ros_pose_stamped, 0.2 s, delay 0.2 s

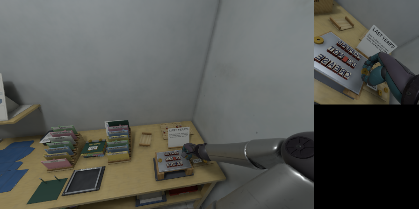R 424 -80 111, -1 4 -100, 99 13 -1, 17, tips 15 31 124, 23 63 126, 6 63 125, -10 43 56, -22 42 51. Base. Camera 30 146 786, 84 -6 -54, -7 -100 0
pose: {position: {x: 0.4244, y: -0.0797, z: 0.1106}, orientation: {x: -0.660, y: -0.751, z: -0.010, w: 0.018}}
gripper: {position: 0.0167}
thumb: {thumb_x: 0.0145, thumb_y: 0.0310, thumb_z: 0.1238}
index: {index_x: 0.0234, index_y: 0.0629, index_z: 0.1255}
middle: {middle_x: 0.0062, middle_y: 0.0626, middle_z: 0.1247}
ring: {ring_x: -0.0101, ring_y: 0.0428, ring_z: 0.0558}
little: {little_x: -0.0218, little_y: 0.0415, little_z: 0.0506}
base: {forward: 0.0000, left: 0.0000, turn_left: 0.000}

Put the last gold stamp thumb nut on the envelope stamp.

pose: {position: {x: 0.4232, y: -0.0780, z: 0.1102}, orientation: {x: -0.950, y: -0.313, z: -0.001, w: 0.013}}
gripper: {position: 0.0019}
thumb: {thumb_x: 0.0175, thumb_y: 0.0448, thumb_z: 0.1198}
index: {index_x: 0.0227, index_y: 0.0589, index_z: 0.1245}
middle: {middle_x: 0.0059, middle_y: 0.0569, middle_z: 0.1229}
ring: {ring_x: -0.0102, ring_y: 0.0430, ring_z: 0.0554}
little: {little_x: -0.0214, little_y: 0.0415, little_z: 0.0506}
base: {forward: 0.0002, left: 0.0001, turn_left: 0.000}
